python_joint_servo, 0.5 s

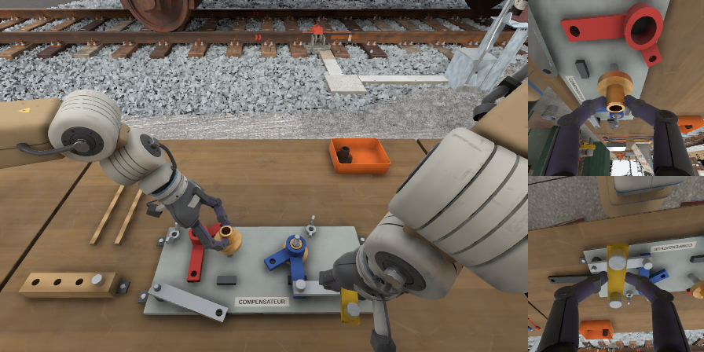R joints 120 5 -106 142 -70 1 144, 261 -139 121, 21 -4 -98, 17 99 0, 20, tips 0 -18 145, 0 18 146. L joints 92 31 -97 104 -55 7 -15, 387 82 88, 0 -49 -87, 100 1 0, 21, tips 0 19 145, 0 -20 146. Torso joints 522. Base. Head 0 45. Camera 102 1 540, 71 0 -71, 0 -100 0
right.servo_j([2.094, 0.088, -1.847, 2.481, -1.214, 0.017, 2.513])
right.gripper.move(0.020)
right.move_thumb(0.000, -0.018, 0.145)
right.move_index(0.000, 0.018, 0.146)
left.servo_j([1.603, 0.544, -1.702, 1.810, -0.962, 0.130, -0.269])
left.gripper.move(0.021)
left.move_thumb(0.000, 0.019, 0.145)
left.move_index(0.000, -0.020, 0.146)
torso.move(0.522)
base.move(0.000, 0.000, 0.000)
head.move(0.002, 0.784)

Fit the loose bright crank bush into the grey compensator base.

right.servo_j([2.096, 0.089, -1.845, 2.482, -1.214, 0.020, 2.514])
right.gripper.move(0.005)
right.move_thumb(0.000, 0.003, 0.135)
right.move_index(0.000, -0.014, 0.130)
left.servo_j([1.586, 0.548, -1.708, 1.814, -0.953, 0.114, -0.278])
left.gripper.move(0.007)
left.move_thumb(0.000, -0.004, 0.135)
left.move_index(0.000, 0.012, 0.130)
